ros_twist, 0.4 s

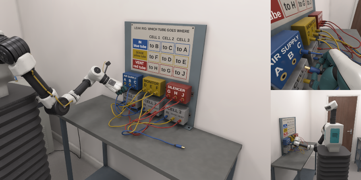R 530 -437 160, 64 -18 -75, -27 -96 1, 3, tips 19 33 107, 18 57 110, 6 45 64, -10 43 56, -22 42 51. Base. Camera -557 -994 636, 86 37 -36, 40 -91 1

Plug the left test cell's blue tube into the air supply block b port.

twist: {linear: {x: 0.050, y: -0.019, z: 0.006}, angular: {x: 0.04, y: -0.13, z: -0.12}}
gripper: {position: 0.000}
thumb: {thumb_x: 0.000, thumb_y: 0.000, thumb_z: 0.000}
index: {index_x: 0.000, index_y: 0.000, index_z: 0.000}
middle: {middle_x: 0.000, middle_y: 0.000, middle_z: 0.000}
ring: {ring_x: 0.000, ring_y: 0.000, ring_z: 0.000}
little: {little_x: 0.000, little_y: 0.000, little_z: 0.000}
cmd_vel: {linear: {x: 0.000, y: 0.000}, angular: {z: 0.000}}
